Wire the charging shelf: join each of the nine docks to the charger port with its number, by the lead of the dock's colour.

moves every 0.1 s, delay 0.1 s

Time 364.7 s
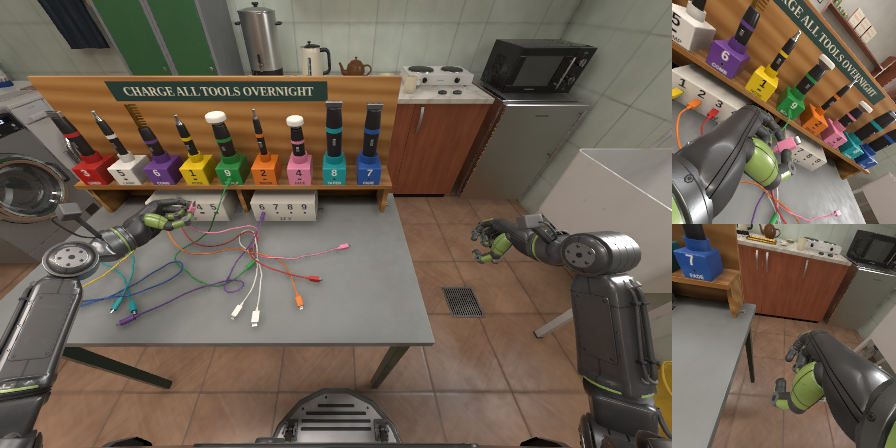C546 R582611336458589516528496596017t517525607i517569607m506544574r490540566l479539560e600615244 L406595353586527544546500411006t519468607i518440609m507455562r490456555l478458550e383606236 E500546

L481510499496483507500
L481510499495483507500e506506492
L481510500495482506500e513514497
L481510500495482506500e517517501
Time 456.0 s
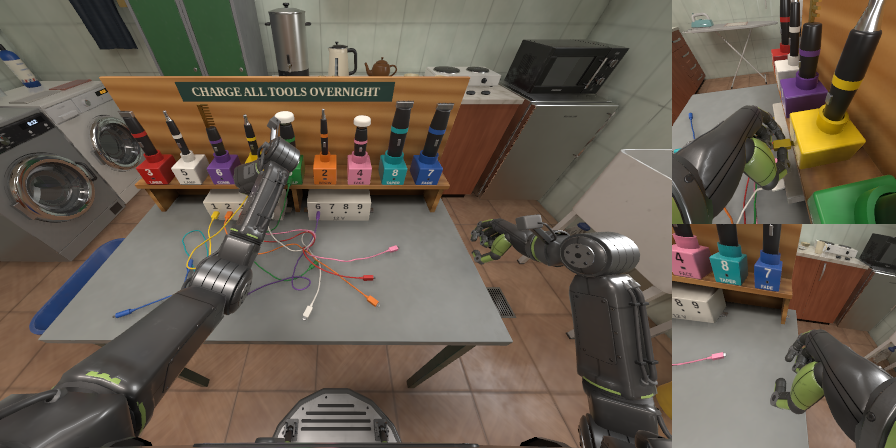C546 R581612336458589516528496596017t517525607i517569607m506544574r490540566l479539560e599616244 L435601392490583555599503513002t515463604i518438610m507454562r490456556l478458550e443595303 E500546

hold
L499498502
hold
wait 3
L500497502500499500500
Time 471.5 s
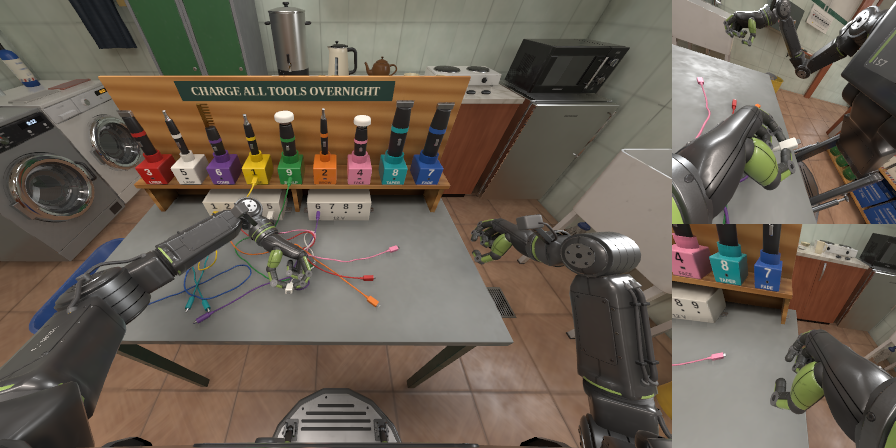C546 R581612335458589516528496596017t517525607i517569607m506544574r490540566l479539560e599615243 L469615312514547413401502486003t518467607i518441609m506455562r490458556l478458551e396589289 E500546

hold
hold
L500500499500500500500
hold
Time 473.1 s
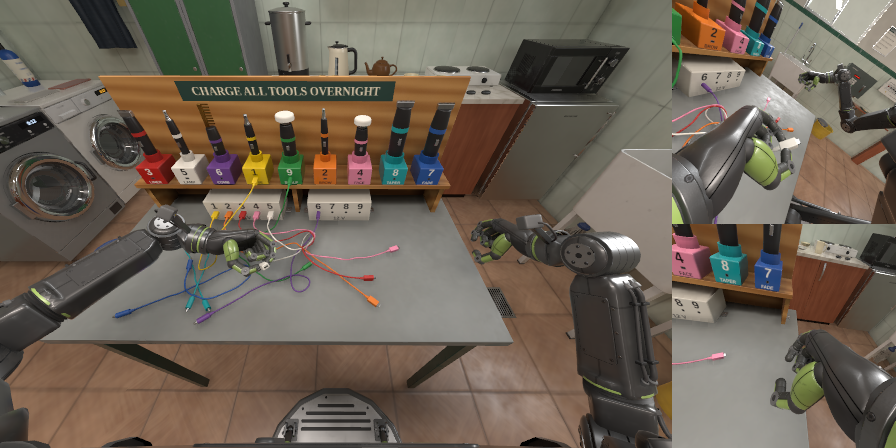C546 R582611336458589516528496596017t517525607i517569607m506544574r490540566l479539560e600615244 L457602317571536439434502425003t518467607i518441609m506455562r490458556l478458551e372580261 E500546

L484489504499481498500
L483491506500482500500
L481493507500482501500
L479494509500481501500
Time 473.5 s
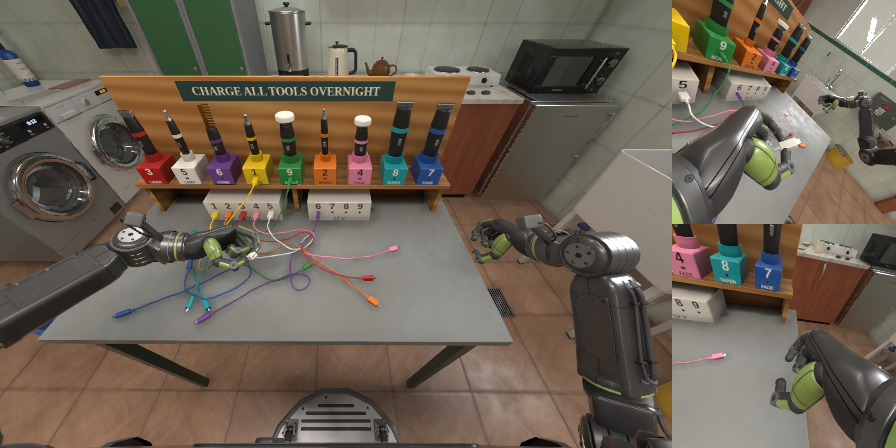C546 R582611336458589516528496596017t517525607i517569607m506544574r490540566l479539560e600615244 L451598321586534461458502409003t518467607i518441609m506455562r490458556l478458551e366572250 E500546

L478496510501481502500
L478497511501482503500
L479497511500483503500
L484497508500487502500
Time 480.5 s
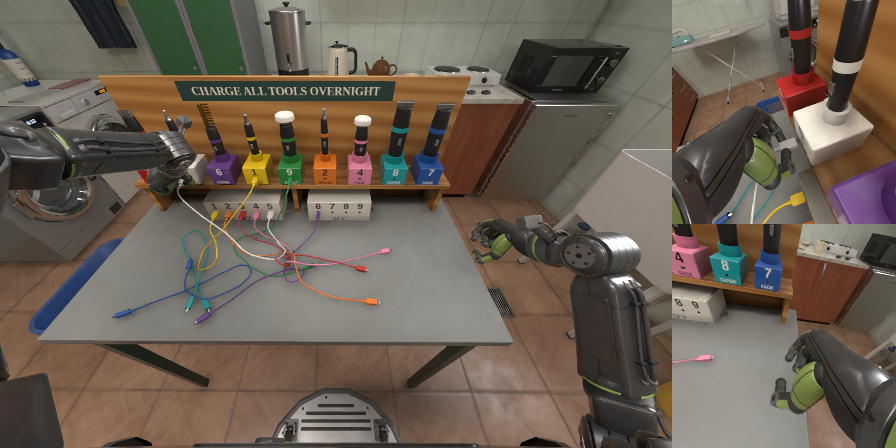C546 R581612335458589516528496596017t517525607i517569607m506544574r490540566l479539560e599615243 L383601389498590543600503499004t519467607i518442609m506454562r490456555l478458550e398531297 E500546

L501496500t500484491i504519486m500501501
L501498500t501481489i505521484
L500501500t500484491i504518487
L499502500
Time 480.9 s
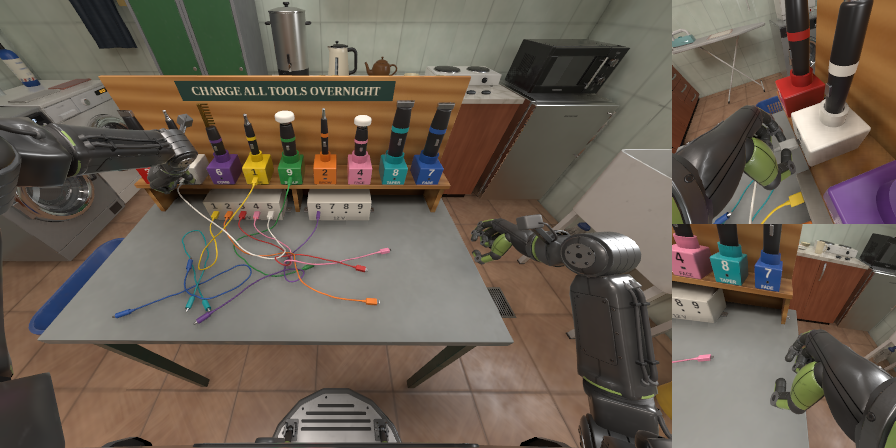C546 R581611335458589516528496596017t517525607i517569607m506544574r490540566l479539560e600615243 L383600389497590544600503499004t519467607i518442609m506455562r490456555l478458550e399530297 E500546

L498502500t501481488i505521484
L499500500t502478486i506523481
L500498500t503475483i506525478e503497500
L501498500500499500500t503472481i507527476e505497502
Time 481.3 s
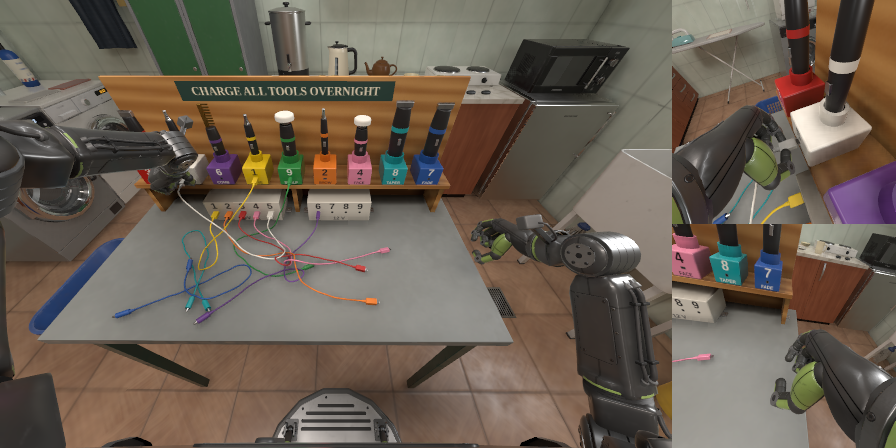C546 R581611335458589516528496596017t517525607i517569607m506544574r490540566l479539560e599615243 L382601390498590544600503498004t518467607i518442609m506455563r490456555l478458550e399530298 E500546

L501498501t504470478i508529473
L501498501500499500500
Li508530472
Li508530472
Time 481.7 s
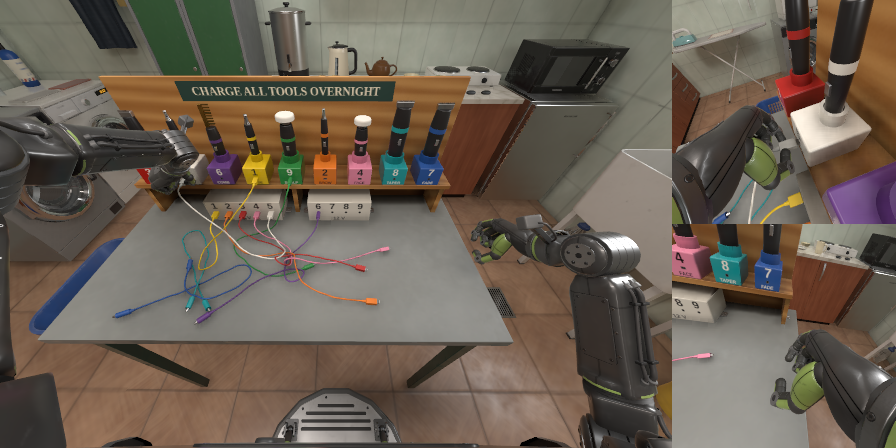C546 R581611336458589516528496596017t517525607i517569607m506544574r490540566l479539560e599615244 L383601390497590544600504500003t518466607i518441609m506455563r490456555l478458550e400530298 E500546

hold
hold
hold
L500498501501499499500
hold
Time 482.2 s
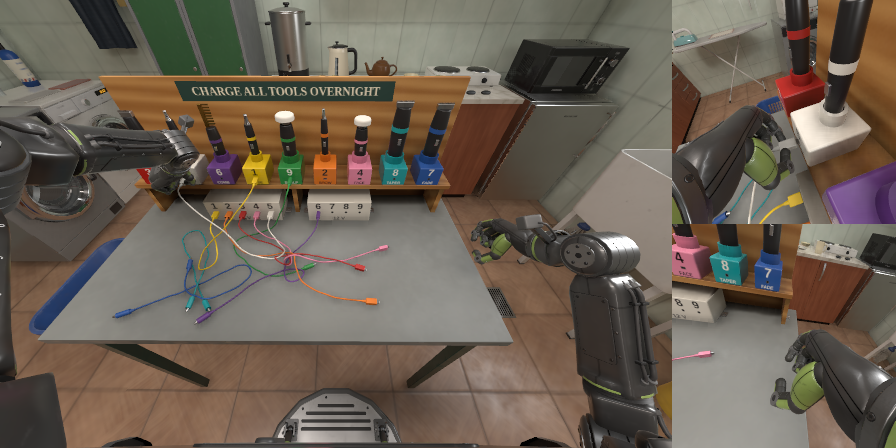C546 R581612336458589516528496596017t517525607i517569607m506544574r490540566l479539560e599615244 L383601390497590544600503500003t518466607i518441609m506455563r490456555l478458550e400530298 E500546

L500498500500500500500
hold
hold
L501498497
L501498494
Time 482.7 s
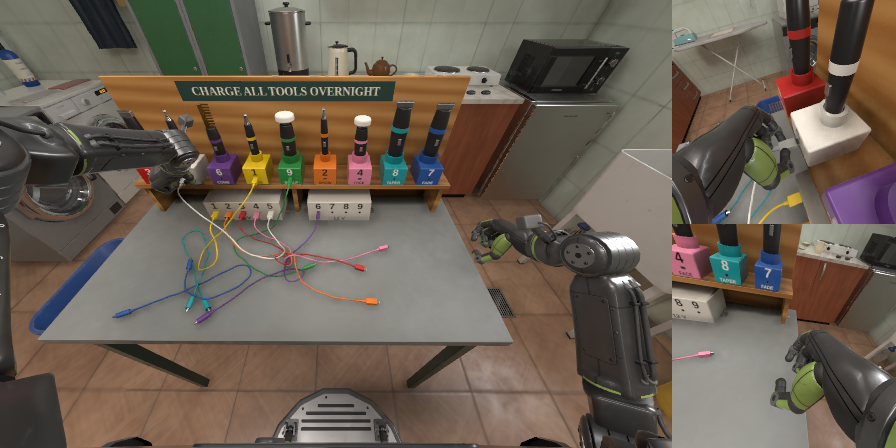C546 R581612336458589516528496596017t517525607i517569607m506544574r490540566l479539560e599615243 L383601390497590544600503500003t518466607i518441609m506455563r490456555l478458550e400530298 E500546

L500499491t504473480i508529474
L499498491t503476483i507527478m500499499r500500499
L499498494t502480487i506524482m500499498r500499498l500499499
Lt501484490i505520486
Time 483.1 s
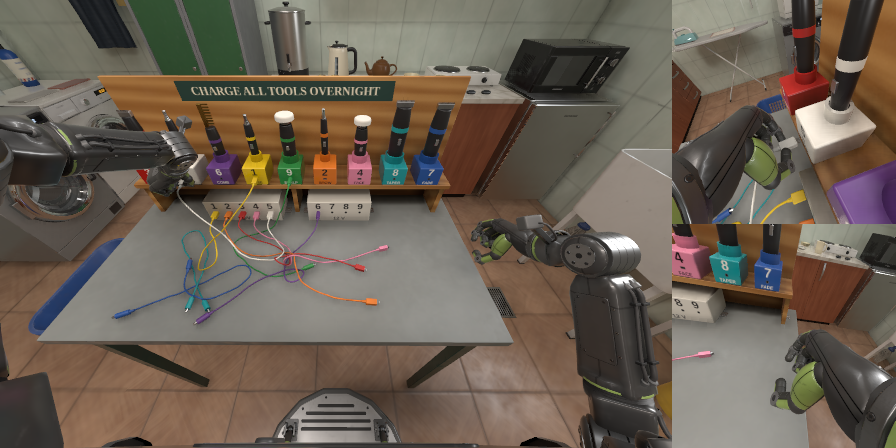C546 R581611335458589516528496596017t517525607i517569607m506544574r490540566l479539560e599615243 L383600387497590544600503501003t519466607i518441609m506455562r490456555l478458550e398528296 E500546

Lt500486492i504518488r499500500
Lm500500501l500500501
hold
L500498497 B502500500
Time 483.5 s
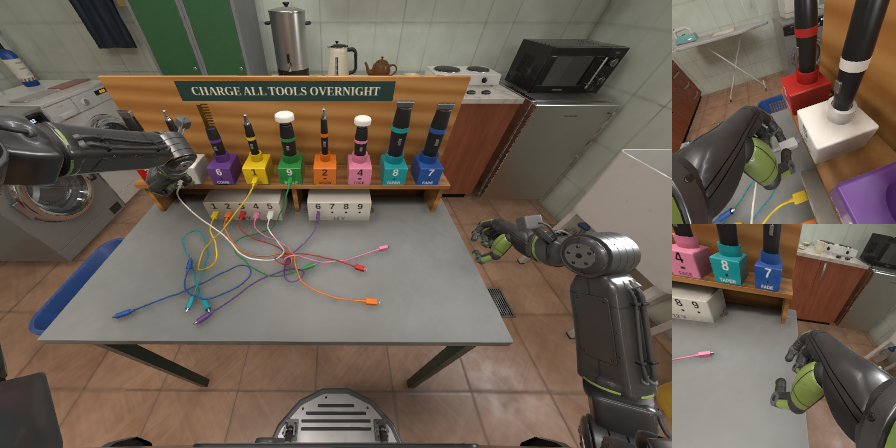C546 R581612335458589516528496596017t517525607i517569607m506544574r490540566l479539560e599615243 L383600387497590544600503501004t519467607i518442609m506454561r489456555l477457550e398528296 E500546

L500498494 B504500500
L500499492 B507500500
L500500490 B510500500
L499499488 B512500500
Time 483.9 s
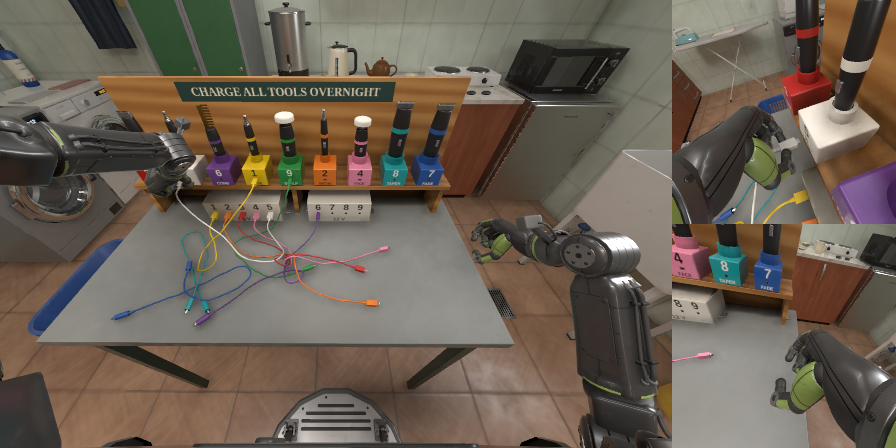C546 R581611336458589516528496596017t517525607i517569607m506544574r490540566l479539560e599615244 L383600384497590544600503501004t519467607i518442609m506454562r489456555l477457550e396527295 E500546

L500499486m500501501r500501501l501501500 B514500500
L500499485 B514500500
L500499485 B514500500
L500498485 B513500500
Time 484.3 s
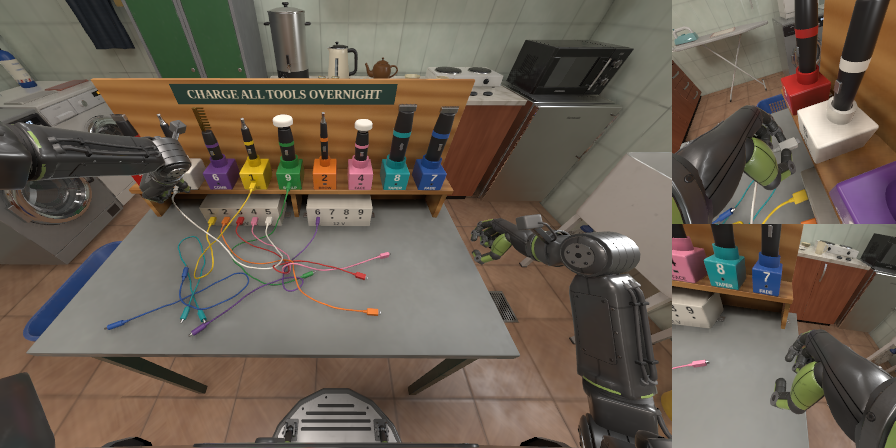C546 R581612335458589516528496596017t517525607i517569607m506544574r490540566l479539560e599615244 L383601378497590544600503500004t519467607i518442609m506455563r489457556l478458550e393524291 E500546

L500498487 B512500500
L500499490 B510500500
L500499492 B507500500
L500499494 B504500500
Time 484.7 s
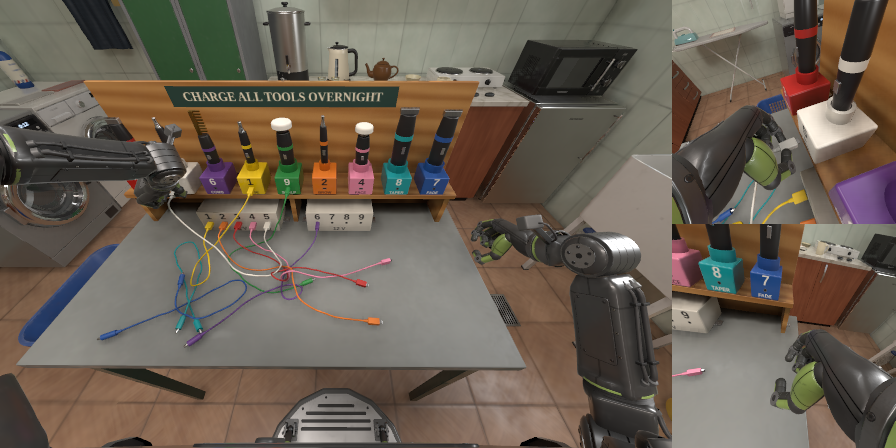C546 R581612335458589516528496596017t517525607i517569607m506544574r490540566l479539560e599615243 L383600373497590544600503500004t519467607i518442609m506455563r489457556l478458550e391523287 E500546

hold
hold
hold
hold
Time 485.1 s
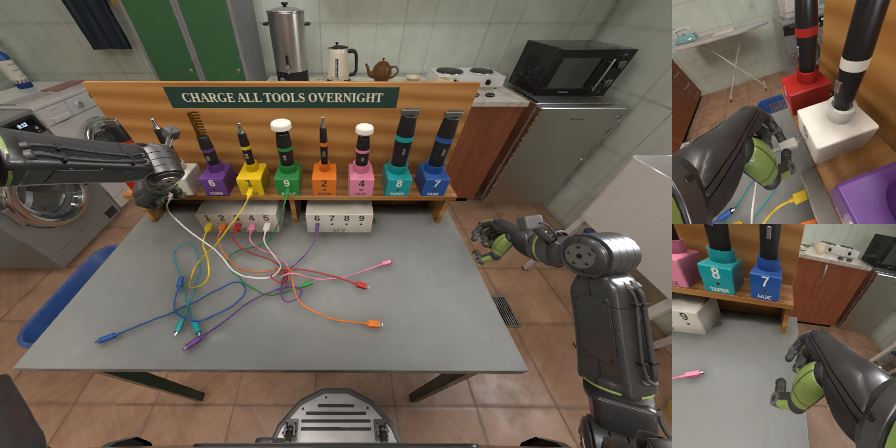C546 R581611335458589516528496596017t517525607i517569607m506544574r490540566l479539560e599615243 L383600373497590544600503501004t519467607i518442609m506455563r489457556l478458550e390523287 E500546

hold
L500500499500502500500
L499500497500503500500
L499499497501503500500
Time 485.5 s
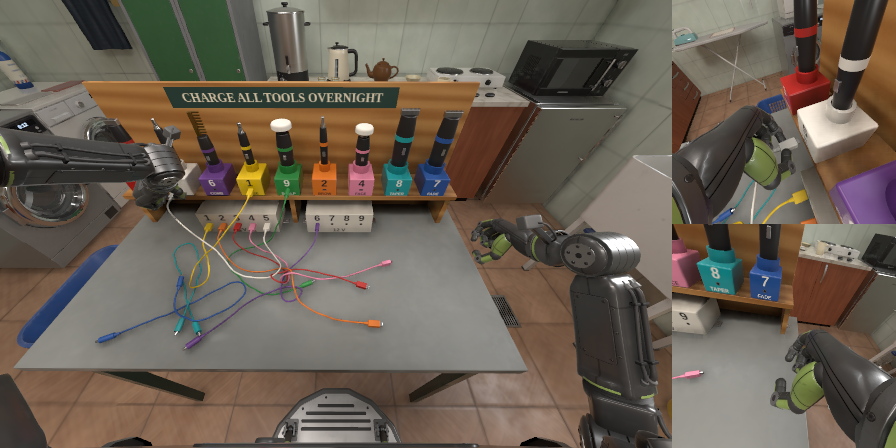C546 R581612335458589516528496596017t517525607i517569607m506544574r490540566l479539560e599615243 L383601373498590544600503499004t519467607i518442609m506455563r489457556l478458550e389523286 E500546

L499499498501503500500
hold
hold
hold
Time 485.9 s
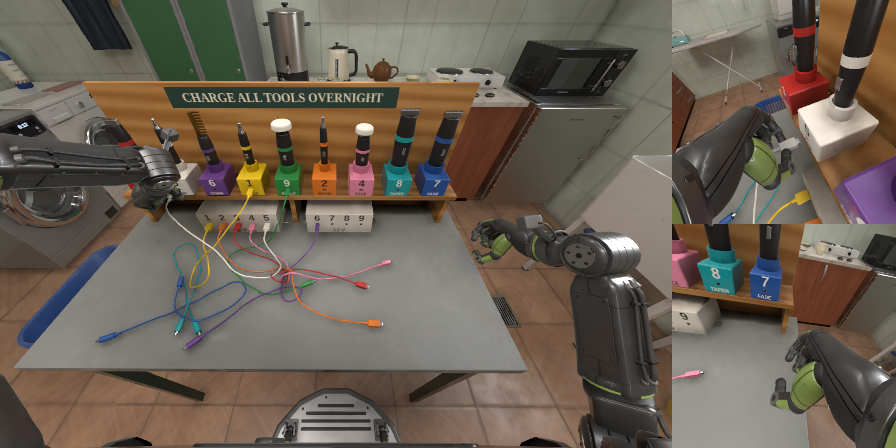C546 R582611335458589516528496596017t517525607i517569607m506544574r490540566l479539560e600615243 L383601372499590544600503496004t519467607i518442609m506455563r489457556l478458550e389523286 E500546

L501499503500500499500
L501499507
L500499507
L500499505
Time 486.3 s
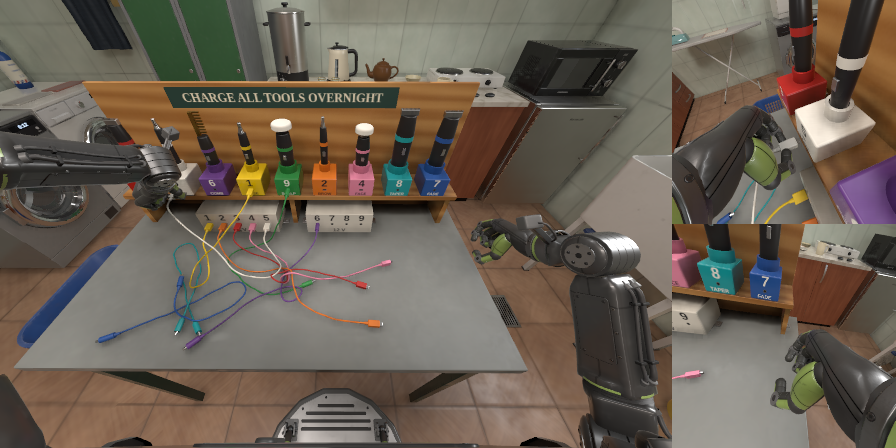C546 R582612335458589516528496596017t517525607i517569607m506544574r490540566l479539560e599615243 L383601375500590544600503495004t519467607i518442609m506455563r489457556l478458550e390524287 E500546

L501497502
hold
Lt500485491
L500500500
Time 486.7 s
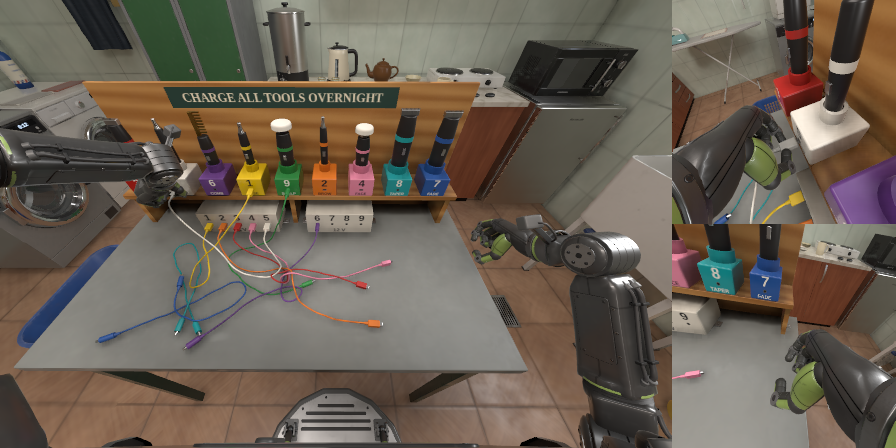C546 R582611335458589516528496596017t517525607i517569607m506544574r490540566l479539560e600615243 L383601376500590544600502496004t519467607i518442609m506455563r489457556l478458550e390524288 E500546

L499502500
L498502500t501483490i504518488
L499501500t501480488i505521485
L500499500t502477485i506523482
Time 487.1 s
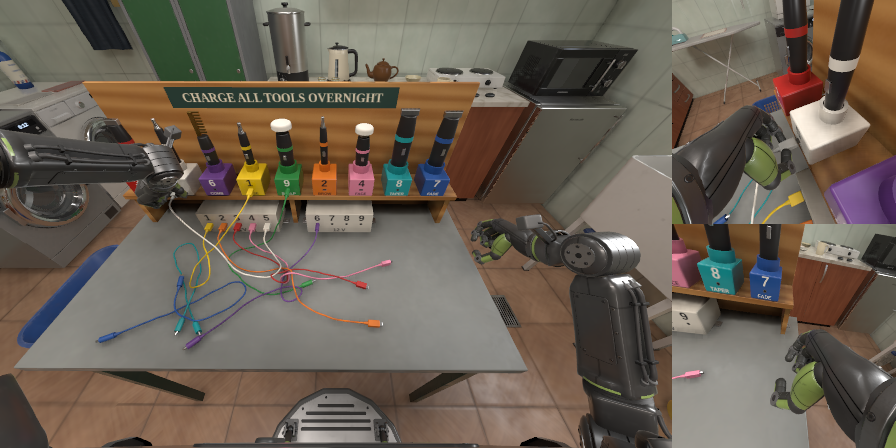C546 R581612336458589516528496596017t517525607i517569607m506544574r490540566l479539560e599615244 L383601376500590545600502495004t518467607i518442609m506455563r489457556l478458550e390524288 E500546

L501498501500499500500t502474482i506525479
L501497501500498500500t503472480i507527477
L501498502t504470477i508529474
L501499503500499500500
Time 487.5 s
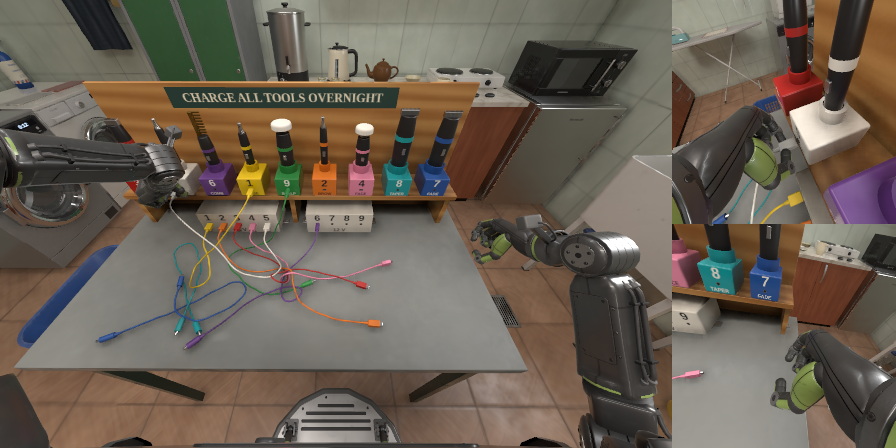C546 R582612336458589516528496596017t517525607i517569607m506544574r490540566l479539560e599615244 L383601376499590544600502497004t518467607i518442609m506455563r489457556l478458550e391524289 E500546

hold
Li508530473
L500498502
hold
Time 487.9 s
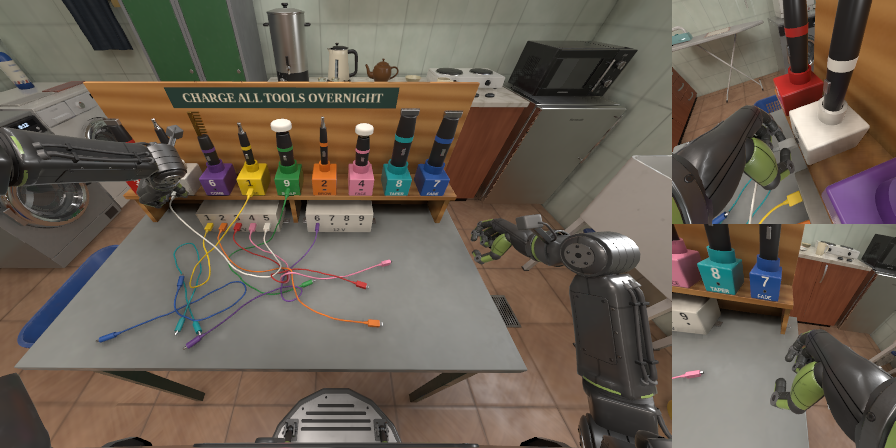C546 R581611336458589516528496596017t517525607i517569607m506544574r490540566l479539560e599615244 L383601377499590544600503498003t518466607i518441609m506455563r489457556l478458550e391525289 E500546

L500498502500499500500
L501497503500497500500
L502496504500495500500
L502496505500496500500
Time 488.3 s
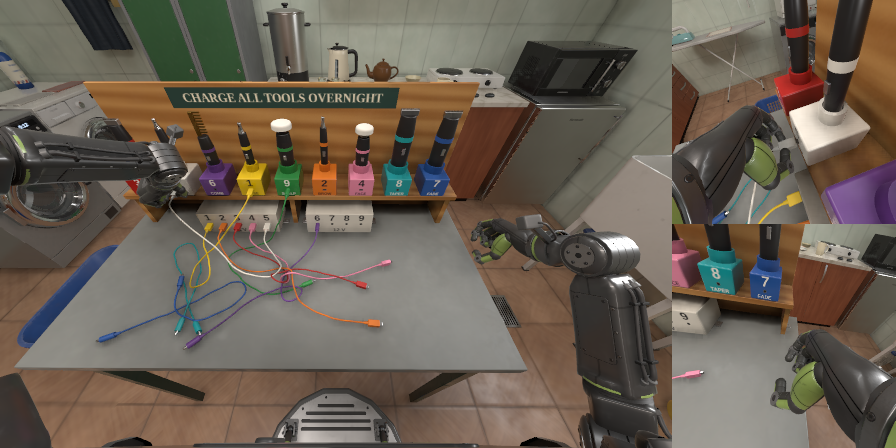C546 R582611336458589516528496596017t517525607i517569607m506544574r490540566l479539560e599615244 L383601377497590544600503501003t517466607i518440609m506455563r489457556l478458550e393525291 E500546

L502497505501498500500
L501499505501498500500
L500500505t506473480i508532472
L500501505
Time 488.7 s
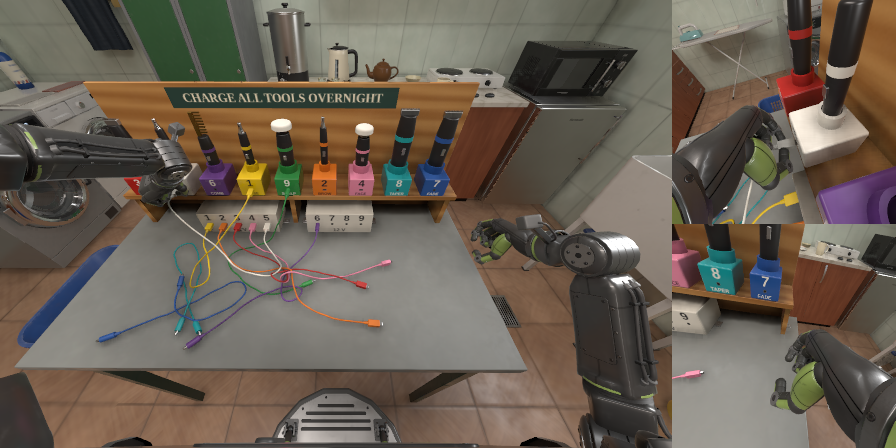C546 R581611336458589516528496596017t517525607i517569607m506544574r490540566l479539560e599616244 L383601378495590544600503506002t516464606i518439609m506455563r489457556l478458550e394525292 E500546

L501502506
L501500505500499500500
L502499505500498500500
L502498506500500500500
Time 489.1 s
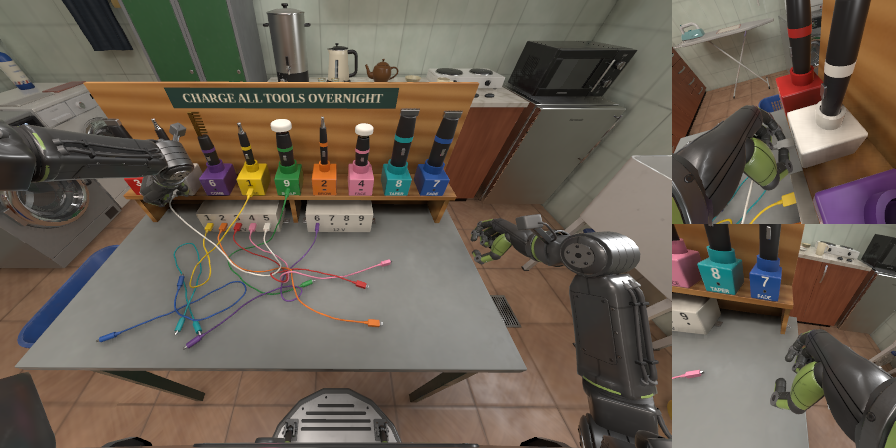C546 R581611336458589516528496596017t517525607i517569607m506544574r490540566l479539560e599616244 L383601379495590544600503507002t516464606i518439609m506455563r489457556l478458550e395526294 E500546

L502498506500502500500
L501498506
hold
hold
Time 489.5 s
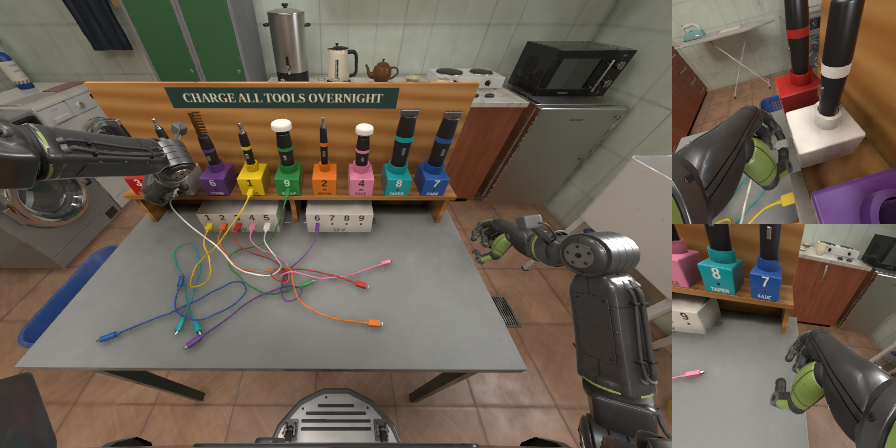C546 R581611336458589516528496596017t517525607i517569607m506544574r490540566l479539560e599616244 L383601379495590544600503506002t516464605i518439609m506455563r489457556l478458550e395526293 E500546

L500499503
L500499501
L499498500500502500500
L499498499500503500500
L499498499
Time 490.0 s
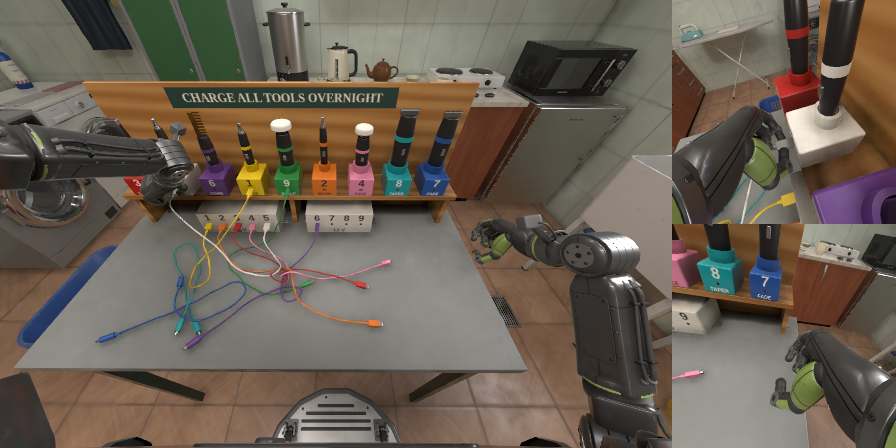C546 R581612336458589516528496596017t517525607i517569607m506544574r490540566l479539560e599615244 L383601378496590544600503504002t516464606i518439609m506455563r489457556l478458550e394525292 E500546

L499498498
hold
Lt506474482i508531473
Lt506478486i507528477m500499499r500499499l500499499
Lt505482489i506525481m500499498r500499498
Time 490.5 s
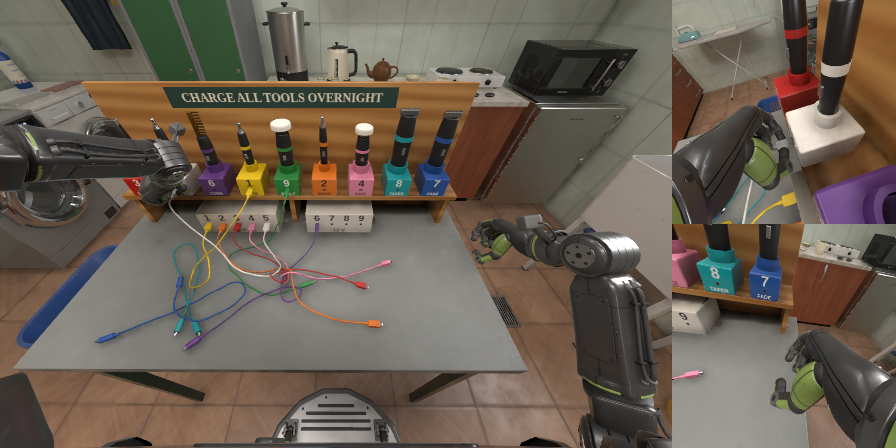C546 R581612335458589516528496596017t517525607i517569607m506544574r490540566l479539560e599615243 L383601378496590544600503503002t517465606i518439609m506455563r489457556l478458550e393525291 E500546

Lt504486492i505522485
Lt503483490i505520486
Lt502484491i504517488m500500501r500500501
Lt501493497i501507496r500500501
R500499499 L501499500t500501500i500499500m500500501r500500501
Lt500503500i500497500m500500499r500500499
